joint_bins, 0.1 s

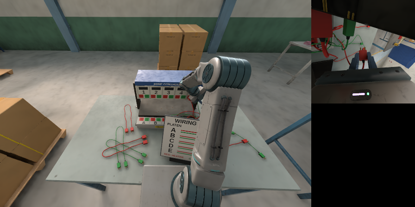R joints 13 30 12 104 -60 69 15, 540 -197 249, -9 -73 -67, 33 -66 68, 24. Torso joints 601. Base. Camera 5 150 766, 71 1 -70, 1 -100 0

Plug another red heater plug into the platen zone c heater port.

122 127 133 128 131 135 114 0 128 128 128 128
